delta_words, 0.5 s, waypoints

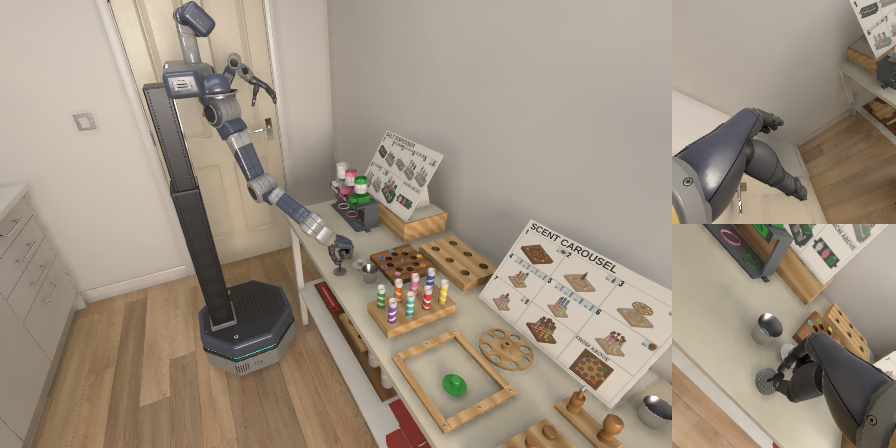R -15 749 995, 0 100 0, 78 0 62, 1, tips 15 34 124, 16 57 126, 6 44 72, -10 40 63, -21 39 57. L -395 338 1848, 0 100 0, -92 0 -40, 96, tips 15 12 123, 21 -106 124, 4 -106 125, -13 -107 122, -28 -104 102. Base. Camera 803, -2 51 86, 100 4 0

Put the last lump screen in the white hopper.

R right 2 up 63 away 33 tipright 1 close 1t502514495i503484494m500500495r500500495l500500497 L right 0 tipaway 0 B500500500
